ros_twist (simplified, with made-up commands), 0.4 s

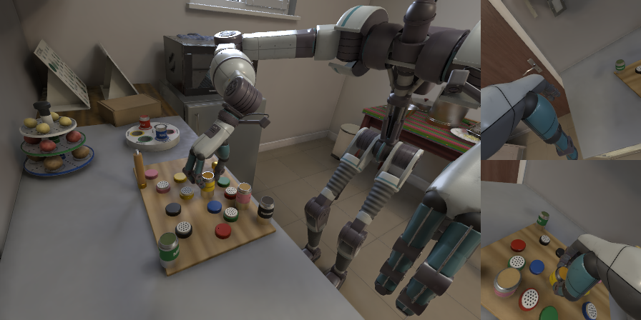R 728 -155 894, 0 0 -100, 100 1 0, 32, tips 21 33 153, 30 86 155, 6 85 153. L 721 318 1079, 0 0 -100, -100 0 0, 119, tips 22 14 152, 30 -130 154, 6 -130 154. Base. Camera 1030 312 1311, -56 -63 -53, -78 61 10

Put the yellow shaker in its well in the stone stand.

right_twist: {linear: {x: 0.011, y: -0.071, z: 0.070}, angular: {x: 0.00, y: 0.00, z: -0.01}}
right_gripper: {position: 0.017}
right_thumb: {thumb_x: 0.000, thumb_y: 0.000, thumb_z: 0.000}
right_index: {index_x: 0.000, index_y: 0.000, index_z: 0.000}
right_middle: {middle_x: 0.000, middle_y: 0.000, middle_z: 0.000}
left_twist: {linear: {x: 0.000, y: 0.000, z: 0.000}, angular: {x: 0.00, y: 0.00, z: 0.00}}
left_gripper: {position: 0.119}
left_thumb: {thumb_x: 0.000, thumb_y: 0.000, thumb_z: 0.000}
left_index: {index_x: 0.000, index_y: 0.000, index_z: 0.000}
left_middle: {middle_x: 0.000, middle_y: 0.000, middle_z: 0.000}
cmd_vel: {linear: {x: 0.000, y: 0.000}, angular: {z: 0.000}}
